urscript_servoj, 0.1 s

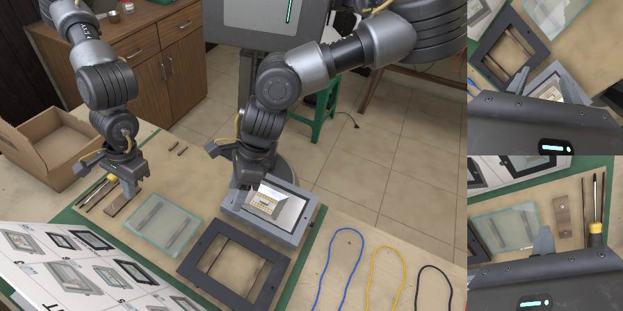R joints 95 17 -114 76 -67 2 -15, 628 -188 78, 13 -4 -99, -25 -97 0, 0. L joints 102 12 -118 95 -52 -2 -77, 579 65 114, 23 -17 -96, -92 -35 -15, 60. Torso joints 716. Base. Camera 938 155 651, -65 -18 -74, -29 96 3
servoj([1.6515, 0.2940, -1.9827, 1.3259, -1.1744, 0.0340, -0.2678]) # right
rq_move(255) # right
servoj([1.7862, 0.2136, -2.0630, 1.6581, -0.9061, -0.0341, -1.3475]) # left
rq_move(115) # left
set_torso([0.716])
set_base([0.000, 0.000, 0.0000])

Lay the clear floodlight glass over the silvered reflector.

servoj([1.7595, 0.2051, -2.0369, 1.6304, -0.9040, -0.1194, -1.2045]) # left
set_base([0.000, 0.000, -0.0001])
